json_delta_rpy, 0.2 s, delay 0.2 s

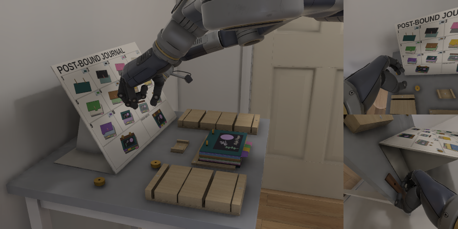R 647 -273 1, 45 0 -89, 0 100 -1, 8, tips 18 30 107, 18 63 108, 6 44 69, -9 40 61, -21 39 55. L 460 161 191, 9 -33 -94, -95 -30 1, 26, tips 15 -26 124, 24 -67 125, 7 -67 126, -10 -41 66, -22 -39 60. Base. Camera 181 812 414, 29 -89 -34, -95 -30 -3

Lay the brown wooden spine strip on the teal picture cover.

{"right": {"position": {"x": -0.7, "y": -0.8, "z": 6.6}, "rotation": {"roll": 0.5, "pitch": -0.4, "yaw": 0.0}, "grip": 0.06}}
